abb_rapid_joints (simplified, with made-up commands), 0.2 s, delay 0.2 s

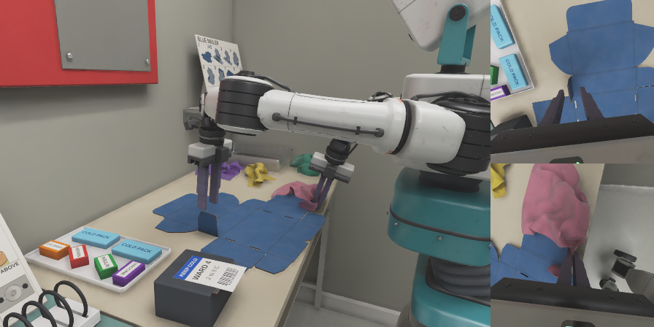R joints 86 50 -105 133 -120 81 -14, 380 -190 23, 27 -6 -96, -94 -21 -26, 5. L joints 97 24 -101 73 -85 81 -131, 573 144 96, 7 0 -100, 1 -100 0, 40. Torso joints 379. Base. Camera 74 784 429, 50 -83 -27, -85 -52 3
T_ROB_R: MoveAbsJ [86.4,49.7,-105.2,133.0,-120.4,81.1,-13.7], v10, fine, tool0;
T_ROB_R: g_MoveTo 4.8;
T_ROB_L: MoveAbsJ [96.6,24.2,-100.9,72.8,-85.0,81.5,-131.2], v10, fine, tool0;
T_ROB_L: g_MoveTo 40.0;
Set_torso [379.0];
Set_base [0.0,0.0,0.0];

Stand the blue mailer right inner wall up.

T_ROB_R: MoveAbsJ [86.4,49.8,-105.2,133.1,-120.6,81.2,-13.6], v10, fine, tool0;
T_ROB_R: g_MoveTo 0.0;
T_ROB_L: MoveAbsJ [92.8,24.1,-102.2,72.5,-87.3,77.8,-131.0], v200, fine, tool0;
T_ROB_L: g_MoveTo 32.0;
